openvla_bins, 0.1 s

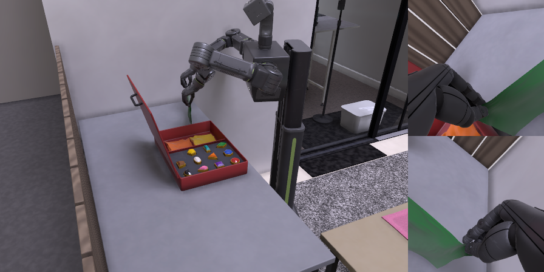R -101 -284 2041, 1 86 51, -100 5 -7, 0, tips 12 33 104, 21 40 105, 4 42 106, -11 38 103, -23 40 92. L -82 -172 1850, 1 86 51, 100 -5 7, 0, tips 14 -33 104, 16 -44 106, 3 -39 104, -11 -38 102, -23 -40 92. Base. Camera 951, -2 -86 -51

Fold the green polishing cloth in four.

125 132 131 128 128 128 0 128 128 128 128 128 128 128 128 128 128 128 128 128 128 128 126 132 130 128 128 128 0 128 128 128 128 128 128 128 128 128 128 128 128 128 128 128 128 128 128
